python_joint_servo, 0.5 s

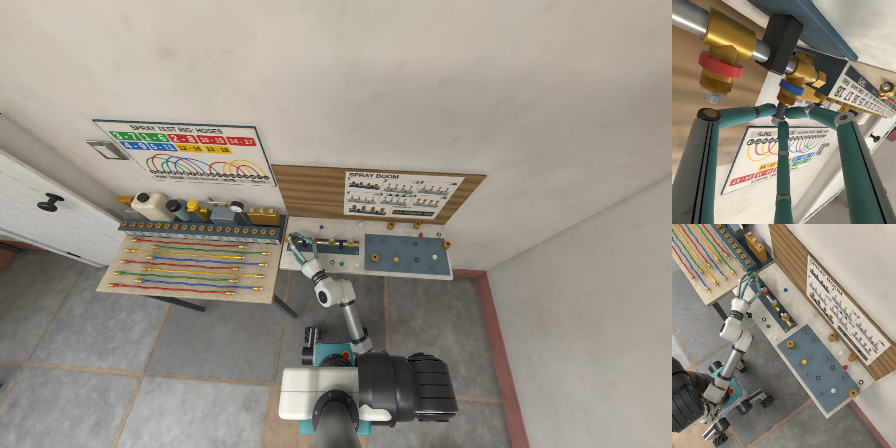R joints -5 -6 -25 116 -155 25 62, 539 190 92, 82 57 -4, -57 82 10, 12, tips 0 -18 199, 6 4 199, -12 6 198. Torso joints 282. Base. Camera 121 -2 980, 48 1 -88, 1 -100 0
arm.servo_j([-0.089, -0.107, -0.436, 2.031, -2.704, 0.443, 1.083])
arm.gripper.move(0.012)
arm.move_thumb(0.000, -0.018, 0.199)
arm.move_index(0.006, 0.004, 0.199)
arm.move_middle(-0.012, 0.006, 0.198)
torso.move(0.282)
base.move(0.000, 0.000, 0.000)

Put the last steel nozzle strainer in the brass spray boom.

arm.servo_j([-0.108, -0.127, -0.423, 2.004, -2.641, 0.423, 0.995])
arm.gripper.move(0.000)
arm.move_thumb(0.000, -0.011, 0.197)
arm.move_index(0.005, -0.001, 0.198)
arm.move_middle(-0.009, 0.003, 0.198)
